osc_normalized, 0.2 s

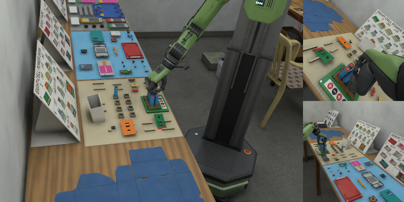R 471 -349 74, 1 -1 -100, 82 -57 1, 6, tips 18 32 106, 18 61 108, 6 45 62, -11 43 56. Base. Camera 1647 34 922, -77 -26 -59, -39 92 10

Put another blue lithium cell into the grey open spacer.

[0.000, 0.000, -0.003, 0.000, 0.000, 0.000, 1.00, -0.003, -0.012, 0.006, 0.000, 0.006, 0.005, 0.000, 0.000, 0.000, 0.000, 0.000, 0.000, 0.000, 0.000, 0.000]
